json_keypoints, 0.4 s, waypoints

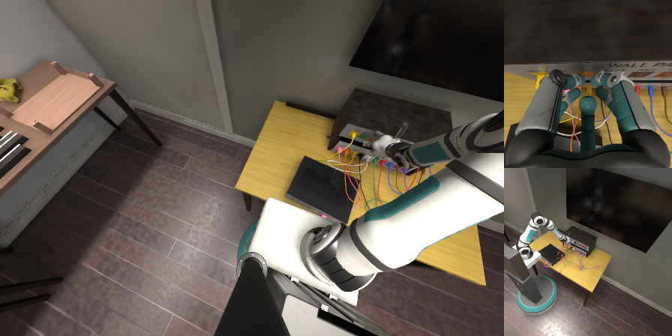R 626 -162 961, 70 11 -71, -56 -53 -63, 26, tips 0 -21 147, 19 -6 147, 13 16 146, 12 -17 93, -20 -6 146. Base. Camera -2 208 1637, 39 16 -91, 37 -93 0
{"arm": {"points": [542.8, -175.2, 1046.1, 639.2, -150.3, 975.3, 613.4, -174.6, 946.5], "thumb": [0.0, -21.1, 146.8], "index": [19.3, -6.2, 146.8], "middle": [13.0, 15.9, 146.3], "ring": [12.2, -17.0, 93.1], "little": [-19.6, -6.4, 146.4]}, "base": [0.0, 0.0, 0.000]}

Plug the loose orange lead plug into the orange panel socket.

{"arm": {"points": [529.3, -173.7, 1054.2, 626.4, -148.5, 984.3, 600.3, -173.3, 954.7], "thumb": [0.0, -22.2, 146.8], "index": [20.8, -6.5, 147.0], "middle": [12.1, 16.3, 146.4], "ring": [12.0, -16.7, 93.6], "little": [-19.7, -6.4, 146.4]}, "base": [-0.1, 0.1, 0.000]}
